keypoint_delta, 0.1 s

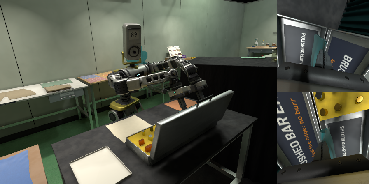R 236 388 832, 28 89 -37, -53 46 71, 2. L 375 387 933, 28 88 -38, 53 -47 -71, 2. Base. Camera 557, -2 31 95, 100 6 0

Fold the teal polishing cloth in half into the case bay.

R507517491500500500505496493 L507516492500500499505496493 B500500500
